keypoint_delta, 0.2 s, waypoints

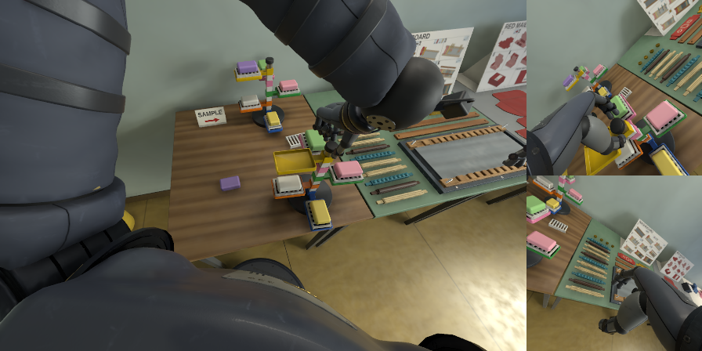R 498 276 168, 1 100 0, 6 0 100, 70, tips 15 4 125, 23 89 126, 6 89 125, -10 40 66, -22 39 60. L 165 311 286, 0 100 1, 1 1 -100, 38, tips 15 -20 124, 23 -74 125, 6 -73 125, -10 -40 66, -21 -39 59. Base. Head 18 57. Camera 1376, 0 84 54, 100 0 0

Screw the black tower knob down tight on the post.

R499500501i500500500m500499500r500500500l500500500 L501502500520499508475500489t500497500i500503500m500502500l500500500 B500500500
